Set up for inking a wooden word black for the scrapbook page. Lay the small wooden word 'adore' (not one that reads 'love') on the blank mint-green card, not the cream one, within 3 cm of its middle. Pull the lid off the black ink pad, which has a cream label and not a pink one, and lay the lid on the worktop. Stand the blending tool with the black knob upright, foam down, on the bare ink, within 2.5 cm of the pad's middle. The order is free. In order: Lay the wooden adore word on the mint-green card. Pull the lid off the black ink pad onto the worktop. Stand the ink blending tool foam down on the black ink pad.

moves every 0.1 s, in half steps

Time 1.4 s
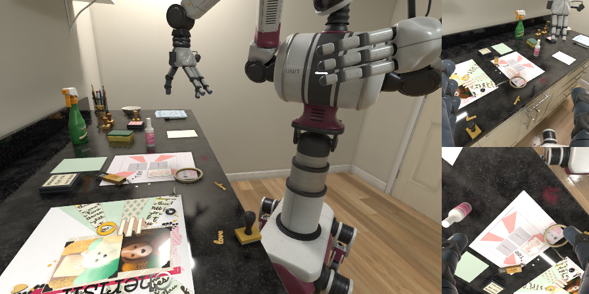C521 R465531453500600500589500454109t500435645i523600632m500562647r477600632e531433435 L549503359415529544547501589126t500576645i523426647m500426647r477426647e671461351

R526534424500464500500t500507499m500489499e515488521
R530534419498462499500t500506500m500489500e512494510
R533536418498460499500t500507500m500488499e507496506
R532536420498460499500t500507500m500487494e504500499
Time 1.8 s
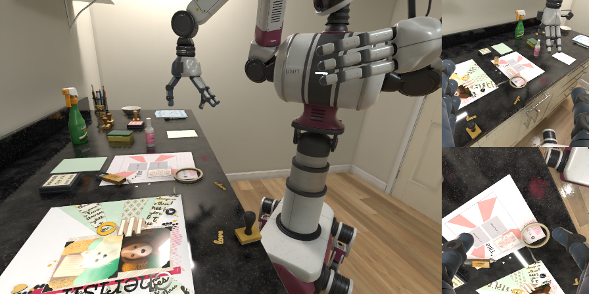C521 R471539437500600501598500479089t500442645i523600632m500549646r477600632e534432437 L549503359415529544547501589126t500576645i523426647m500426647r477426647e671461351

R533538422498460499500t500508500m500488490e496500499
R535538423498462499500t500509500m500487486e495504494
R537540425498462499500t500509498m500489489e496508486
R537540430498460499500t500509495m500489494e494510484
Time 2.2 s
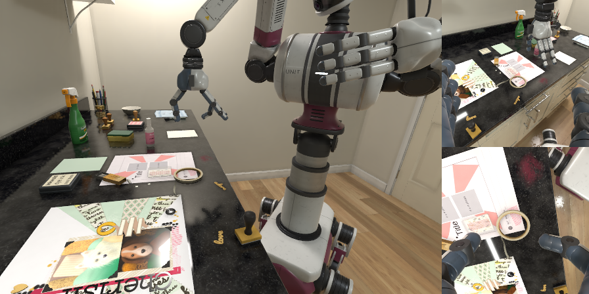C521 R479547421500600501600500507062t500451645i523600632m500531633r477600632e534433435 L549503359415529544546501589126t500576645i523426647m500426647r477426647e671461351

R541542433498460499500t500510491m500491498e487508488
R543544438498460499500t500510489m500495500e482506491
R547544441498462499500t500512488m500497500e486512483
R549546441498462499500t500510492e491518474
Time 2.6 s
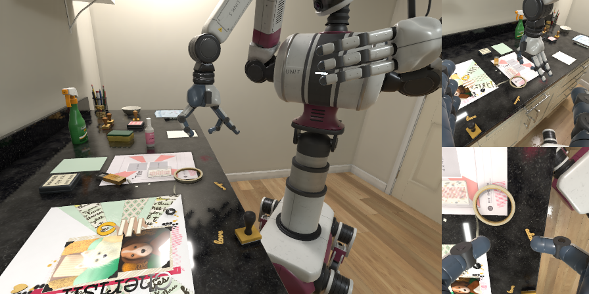C521 R488556408500600501594500535041t500465634i523600632m500523631r477600632e532436431 L549503359415529544546501589126t500576645i523426647m500426647r477426647e671461351

R550552442498462499500t500508495e488524469
R548558443498466499500t500506499e483528466
R538556455498476499500t500499502e480528469
R528546469498484499500t500504501i500504496r500504496e480524475
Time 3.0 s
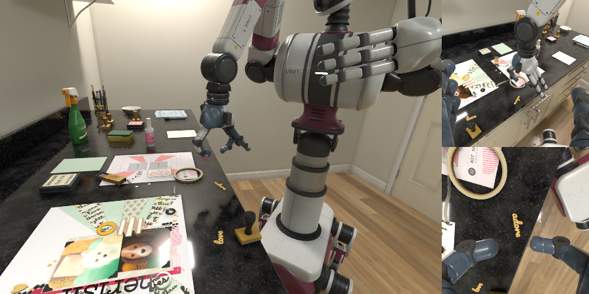C521 R497566397500600501584500555032t500473629i523600632m500523631r477600632e530442424 L549503359415529544546501589126t500576645i523426647m500426647r477426647e671461351

R516528482t500503500e486514485
Re493506494
R501502498
hold
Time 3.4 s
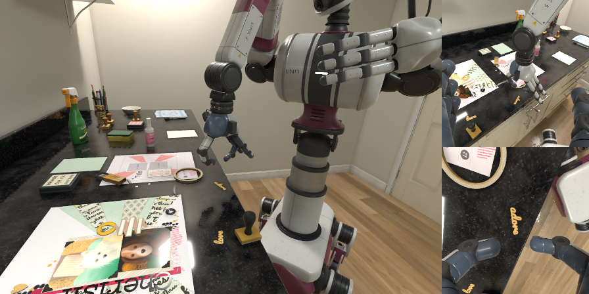C521 R500571394500600500581500559030t500475629i523600632m500523631r477600632e528444422 L549503359415529544546501589126t500576645i523426647m500426647r477426647e671461351

hold
R500520500
R500540500
R500560500
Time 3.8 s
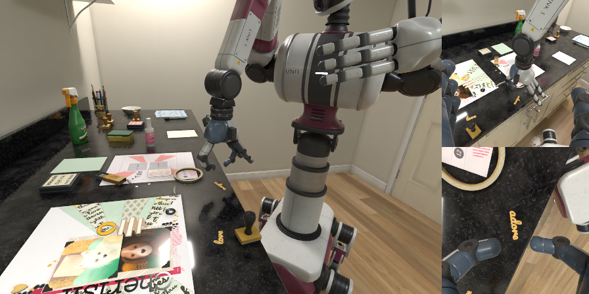C521 R500576394500600500581500559030t500475629i523600632m500523631r477600632e526446419 L549503359415529544546501589126t500576645i523426647m500426647r477426647e671461351

R501566498499498502500
R502558499
R502544499
R500532500
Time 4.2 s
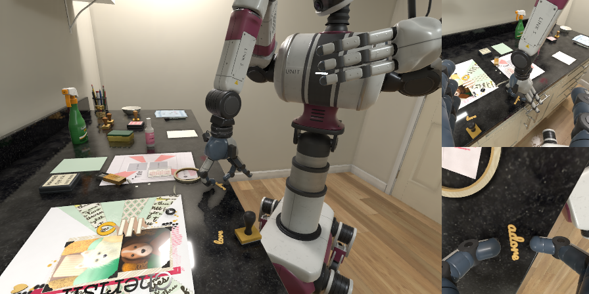C521 R500588393500600500580500560030t500475629i523600632m500523631r477600632e521454414 L549503359415529544546501589126t500576645i523426647m500426647r477426647e671461351

R500524500
R500514500
Rt500499500i500503497r500503497
Rt500501500i500502499m500497500r500502499
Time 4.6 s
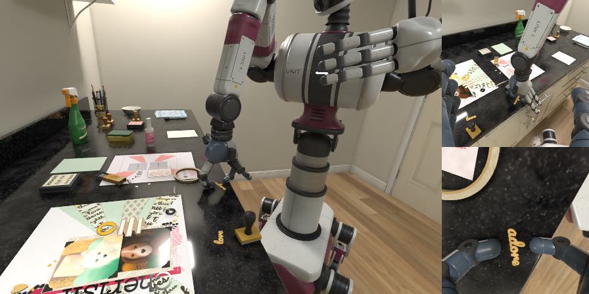C521 R500589393499600499580501559029t500475628i523600632m500522629r477600632e519456413 L549503359415529544547501589126t500576645i523426647m500426647r477426647e671461351

Rt500503499i500498501m500494499r500498501
Rt500504499i500495504m500492498r500495504
Ri500494505m500494499r500494505
Ri500494505m500497500r500494505
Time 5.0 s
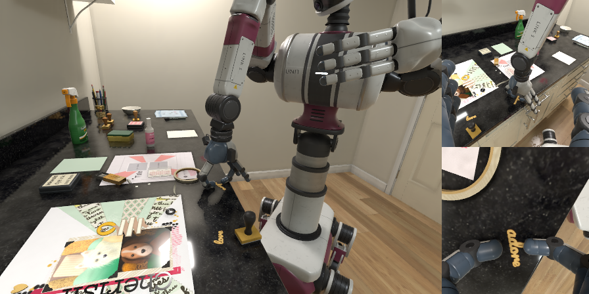C521 R499590393499600499580501559020t500478626i523596635m500516627r477596635e519456412 L549503359415529544547501589126t500576645i523426647m500426647r477426647e671461351

R503500503t500503501i500493505r500493505
R501492502m500499501
R501484502t500503501i500496503m500499501r500496503e502488509
R500480500t500503500i500496502m500498500r500496502
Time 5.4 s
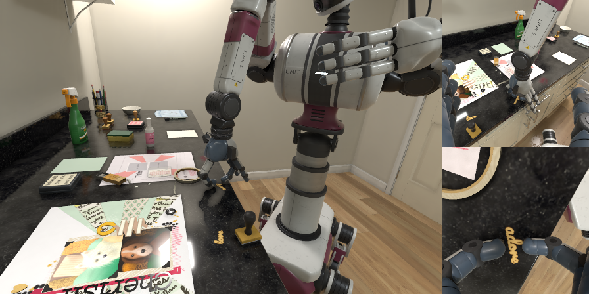C521 R500588393499600500580501560017t500480627i523590639m500515628r477590639e519455413 L549503359415529544547501589126t500576645i523426647m500426647r477426647e671461351

R500472500t500503500i500497501m500498500r500497501
R500460500t500504501i500514489m500498502r500514489
R500456500t500504502m500498503
R500460500t500504501m500498502
